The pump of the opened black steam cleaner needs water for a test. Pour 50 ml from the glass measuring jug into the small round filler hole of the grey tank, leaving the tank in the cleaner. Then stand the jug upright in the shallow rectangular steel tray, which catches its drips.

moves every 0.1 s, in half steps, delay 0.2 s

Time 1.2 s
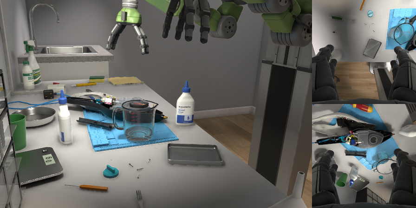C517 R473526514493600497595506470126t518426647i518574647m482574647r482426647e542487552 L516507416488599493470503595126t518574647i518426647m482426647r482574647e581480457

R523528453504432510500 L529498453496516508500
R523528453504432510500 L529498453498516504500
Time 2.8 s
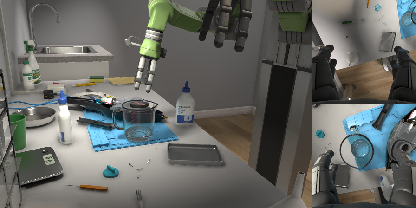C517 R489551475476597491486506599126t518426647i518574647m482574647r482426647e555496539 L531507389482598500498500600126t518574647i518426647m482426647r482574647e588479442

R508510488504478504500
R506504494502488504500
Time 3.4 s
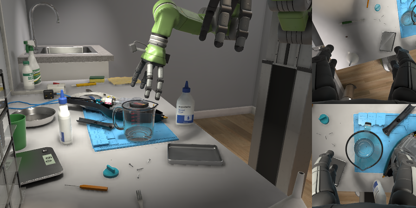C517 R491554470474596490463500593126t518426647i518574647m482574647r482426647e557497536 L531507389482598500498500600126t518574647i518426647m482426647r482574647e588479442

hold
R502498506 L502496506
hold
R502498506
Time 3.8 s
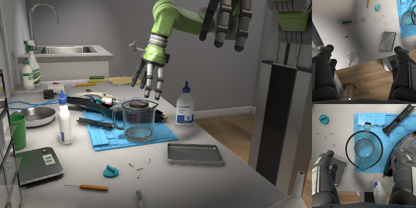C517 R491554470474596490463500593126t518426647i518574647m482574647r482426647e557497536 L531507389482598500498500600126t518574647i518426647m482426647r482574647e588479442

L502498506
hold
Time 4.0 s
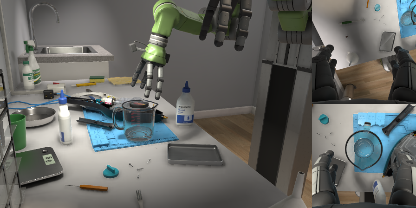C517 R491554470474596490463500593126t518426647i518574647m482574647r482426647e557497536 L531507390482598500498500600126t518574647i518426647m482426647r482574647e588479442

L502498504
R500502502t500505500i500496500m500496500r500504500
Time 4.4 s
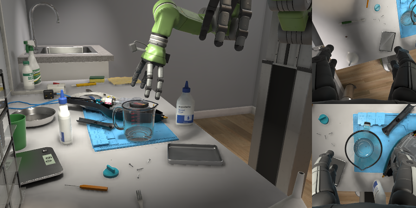C517 R491554470474596490463500593126t518426647i518574647m482574647r482426647e557497537 L531507390482598500498500600126t518574647i518426647m482426647r482574647e588479442

R492536498t500503501i500494502m500494502r500506502
R488548496t500513502i500479503m500479503r500521503
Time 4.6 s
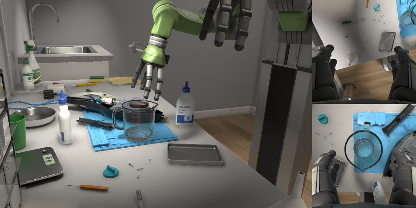C517 R490556470474596490463500593120t518432648i518568648m482568648r482432648e557497536 L531507390482598500498500600126t518574647i518426647m482426647r482574647e588479442

R486554496t500500499i500501499m500501499r500499499
R488552496t500507501i500490501m500490501r500510501
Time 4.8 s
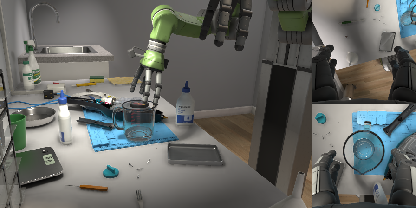C517 R489560470474596490463500593119t518432648i518567649m482567649r482433649e556498536 L531507390482598500498500600126t518574647i518426647m482426647r482574647e588479442

R490548498t500492497i500513496m500512496r500488496
R492536498i500509497m500508497r500491497
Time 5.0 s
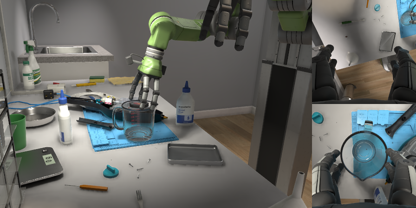C517 R488566469474596490463500593107t518437649i518560650m482561650r482439650e554500534 L531507390482598500498500600126t518574647i518426647m482426647r482574647e588479442

R494524500t500493498i500510497m500510497r500490497
R498512502t500497499i500504498m500504498r500496498
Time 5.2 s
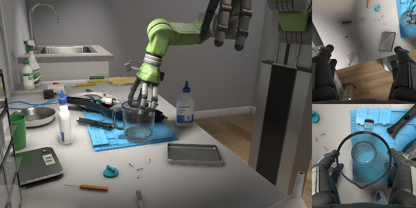C517 R487571468474596490463500593113t518435648i518564649m482563649r482437649e553502534 L531507390482598500498500600126t518574647i518426647m482426647r482574647e588479442

Rm500501500e496528498
Rt500501500i500499500r500501500
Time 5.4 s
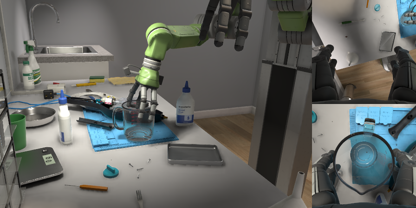C517 R486573468474596490463500593124t518430646i518570647m482569647r482430647e553503533 L531507390482598500498500600126t518574647i518426647m482426647r482574647e588479442

Re496524498
hold
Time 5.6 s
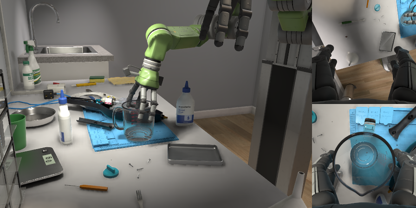C517 R486573468474596490463500593124t518430646i518570646m482570646r482430646e553504533 L531507390482598500498500600126t518574647i518426647m482426647r482574647e588479442

Rt500505500i500494500m500496499r500506500
Rm500496500
Rt500504500i500495500m500496500r500505500
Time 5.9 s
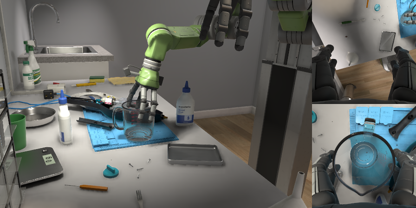C517 R486573468474596490463500593123t518431646i518570646m482569647r482431646e553504533 L531507390482598500498500600126t518574647i518426647m482426647r482574647e588479442

Rt500502500i500495500m500495500r500505500
Rt500502500i500494500r500505500
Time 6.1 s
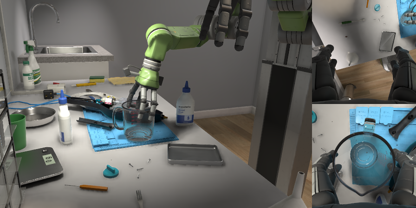C517 R486573468474596490463500593115t518435646i518565646m482566647r482435647e553504533 L531507390482598500498500600126t518574647i518426647m482426647r482574647e588479442

Rt500503500m500495500r500505500
Rt500503500i500494500m500495500r500501500
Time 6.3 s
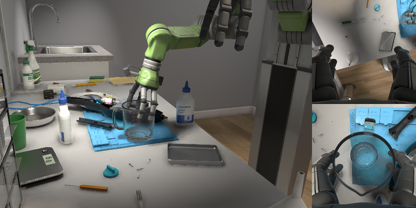C517 R486573468474596490463500593110t518436646i518562646m482563647r482438646e553504533 L531507390482598500498500600126t518574647i518426647m482426647r482574647e588479442

Ri500499500m500499500
Rt500510502i500482502m500483502r500519502
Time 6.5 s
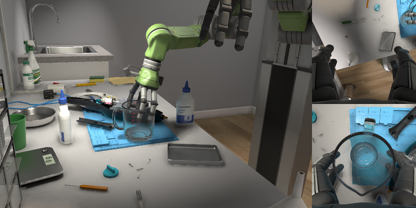C517 R486573468474596490463500593106t518438646i518560646m482561647r482440646e553504533 L531507390482598500498500600126t518574647i518426647m482426647r482574647e588479442

Rt500523502i500465499m500466500r500537499
Rt500533500i500451494m500451495r500550494
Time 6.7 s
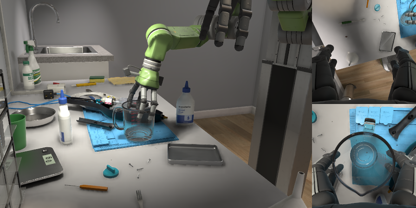C517 R486573468474596490463500593106t518438646i518559646m482561646r482439646e553504533 L531507390482598500498500600126t518574647i518426647m482426647r482574647e588479442

Ri500451494
Ri500450494m500451495
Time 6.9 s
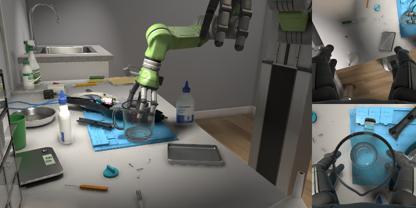C517 R486573468474596490463500593101t519441647i518558646m482559647r482442647e553504533 L531507390482598500498500600126t518574647i518426647m482426647r482574647e588479442

Rt500528500i500451494
hold
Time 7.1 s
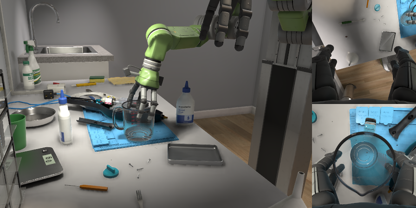C517 R486573468474596490463500593100t519442647i518558646m482559647r482443646e553504533 L531507390482598500498500600126t518574647i518426647m482426647r482574647e588479442

hold
hold
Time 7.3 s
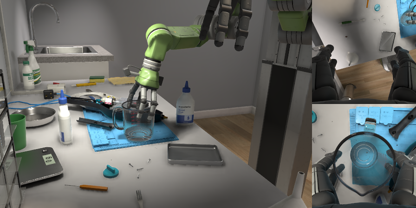C517 R486573468474596490463500593100t519442647i518558646m482559647r482443646e553504533 L531507390482598500498500600126t518574647i518426647m482426647r482574647e588479442

hold
hold
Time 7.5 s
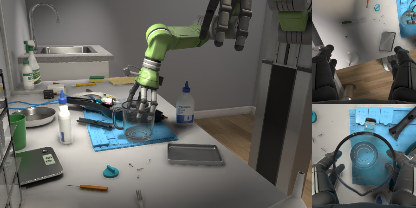C517 R486573468474596490463500593100t519442647i518558646m482559647r482443646e553504533 L531507390482598500498500600126t518574647i518426647m482426647r482574647e588479442

hold
R502494504
R502488504
R500476504
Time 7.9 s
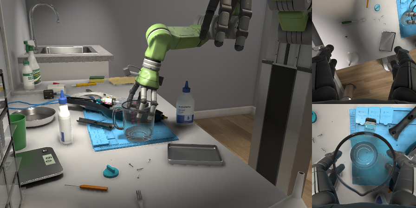C517 R486573468474596490463500593100t519442647i518558646m482559647r482443646e553504533 L531507390482598500498500600126t518574647i518426647m482426647r482574647e588479442

R498458502
R498442506498498502500
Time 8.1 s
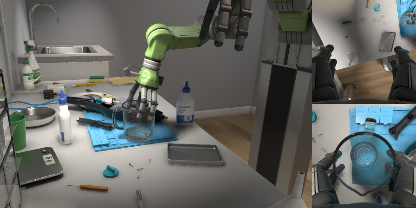C517 R486573468474596490463500593100t519442647i518558646m482559647r482443646e553504533 L531507390482598500498500600126t518574647i518426647m482426647r482574647e588479442

R498424512498498504500
R495420520496498510500
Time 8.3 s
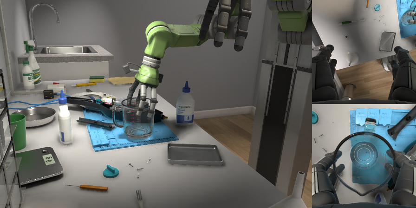C517 R486570468474596490463500593100t519442647i518558646m482559647r482443646e553503533 L531507390482598500498500600126t518574647i518426647m482426647r482574647e588479442

R491422530495496522500
R489438542493496530500
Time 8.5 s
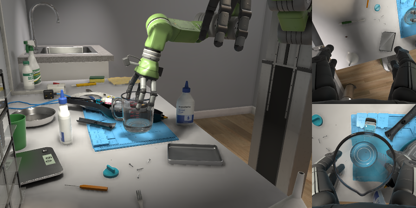C517 R485563469473596489462500593100t519442647i518558646m482559647r482443646e553501535 L531507390482598500498500600126t518574647i518426647m482426647r482574647e588479442

R487452546489496536500
R487468546489496536500
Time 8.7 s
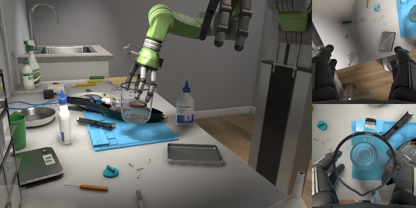C517 R484556472467594487461499592100t519442647i518558646m482559647r482443646e556501538 L531507390482598500498500600126t518574647i518426647m482426647r482574647e588479442

R487480546489496536500
R487488546489498536500
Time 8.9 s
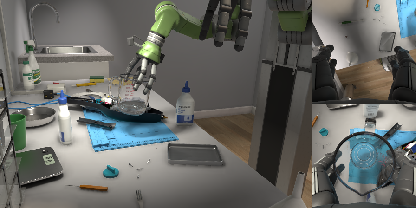C517 R482550476456588483460498592100t519442647i518558646m482559647r482443646e561505545 L531507390482598500498500600126t518574647i518426647m482426647r482574647e588479442

R487498546489498536500
R485500546487498536500
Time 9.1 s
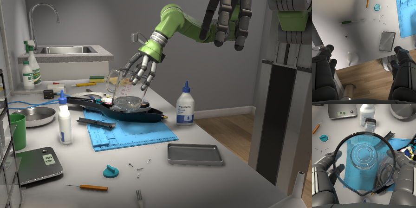C517 R480548480445581478459497591100t519442647i518558646m482559647r482443646e566509551 L531507390482598500498500600126t518574647i518426647m482426647r482574647e588479442

R483504548487496536500
R481506549487496538500
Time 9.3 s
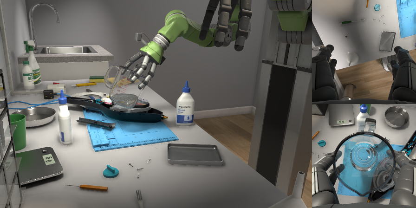C517 R478548485436572475459495591100t519442647i518558646m482559647r482443646e571514557 L531507390482598500498500600126t518574647i518426647m482426647r482574647e588479442

R479508549489498536500
R475508551489498534500
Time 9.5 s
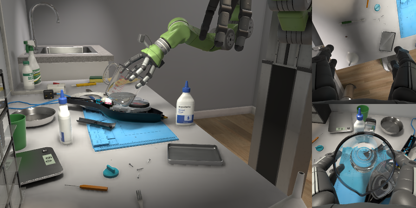C517 R476548489428563471458494591100t519442647i518558646m482559647r482443646e576518563 L531507390482598500498500600126t518574647i518426647m482426647r482574647e588479442

R473506551489498530500
R473504547491498524500
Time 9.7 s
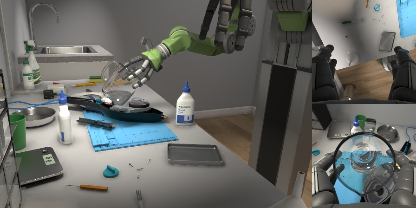C517 R473550494421552467458493591100t519442647i518558646m482559647r482443646e580523567 L531507390482598500498500600126t518574647i518426647m482426647r482574647e588479442

R475500543494500518500
R481502533496500512500
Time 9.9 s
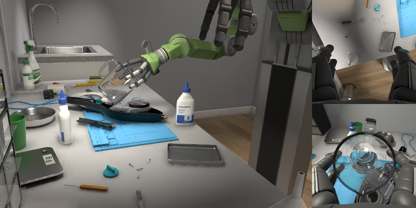C517 R470551499416542465458492590100t519442647i518558646m482559647r482443646e582526571 L531507390482598500498500600126t518574647i518426647m482426647r482574647e588479442

R491506520t499528500i501451494m501451495r501548494
R496504508i501451494m501451495r501548494
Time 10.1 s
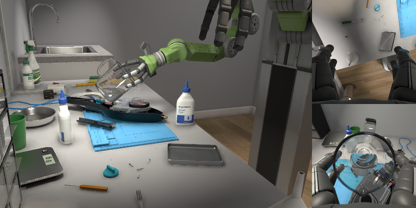C517 R467551503414536464458492590100t519442647i518558646m482559647r482443646e583527573 L531507390482598500498500600126t518574647i518426647m482426647r482574647e588479442

Ri501451494m501452495r501548494
R502496502i501451494m501452495r501548494
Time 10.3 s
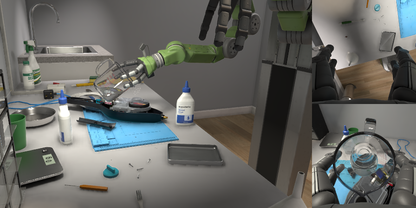C517 R466552505414534463458492590100t519443647i518558646m482559647r482443646e584528573 L531507390482598500498500600126t518574647i518426647m482426647r482574647e588479442

Ri501451494m501452495r501548494
Ri501451494m501451495r501548494
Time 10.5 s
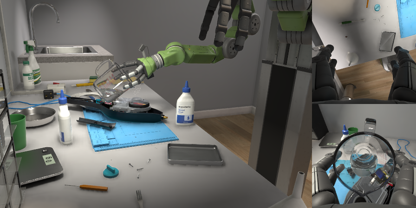C517 R465553505414534463458492590100t519442647i518558646m482559647r482443646e583528573 L531507390482598500498500600126t518574647i518426647m482426647r482574647e588479442

R502494504498500504500i501451494m501451495r501548494
Ri501451494m501452495r501548494
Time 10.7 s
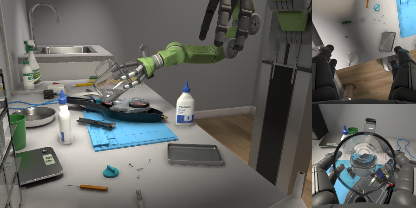C517 R465553505414534463458491590100t519442647i518558646m482559647r482443646e583528573 L531507390482598500498500600126t518574647i518426647m482426647r482574647e588479442

Ri501451494m501452495r501548494
Ri501451494m501452495r501548494
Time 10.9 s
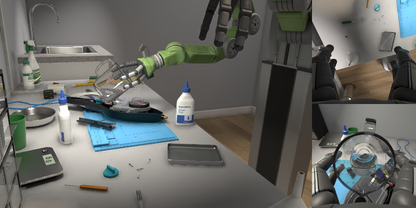C517 R465552506413534463458491591100t519442647i518558646m482559647r482443646e583528573 L531507390482598500498500600126t518574647i518426647m482426647r482574647e588479442

Ri501451494m501451495r501548494
Ri501451494m501451495r501548494
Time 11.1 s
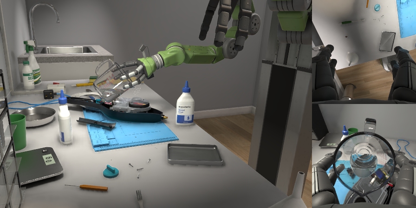C517 R465552506413533463458491591100t519443647i518558646m482559647r482443646e584528573 L531507390482598500498500600126t518574647i518426647m482426647r482574647e588479442

Rt499528500i501451494m501452495r501548494
Ri501451494m501452495r501548494
